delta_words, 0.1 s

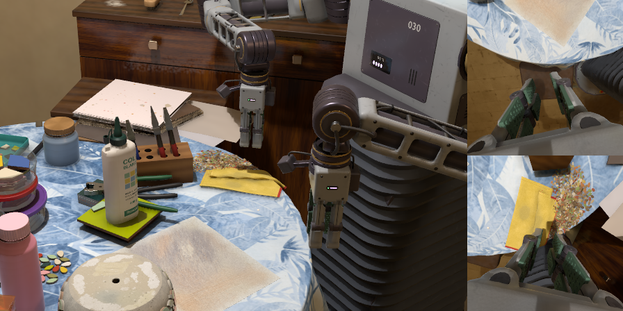R 69 795 1482, 0 100 1, 14 -1 99, 22. L 179 717 996, 1 100 2, -1 -2 100, 30. Camera 1659, 2 50 87, 100 -3 0

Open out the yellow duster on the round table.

R right 2 down 6 near 3 tipaway 0 L right 5 down 1 near 3 tipnear 1 cw 2
